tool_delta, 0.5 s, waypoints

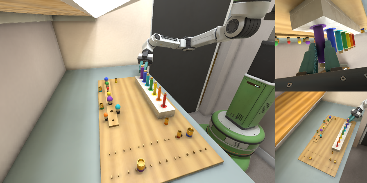R 34 277 729, -21 50 -84, 97 0 -24, 18. Camera 1293, 1 51 86, 100 -1 0

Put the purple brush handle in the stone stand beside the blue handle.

R511500506500501500510
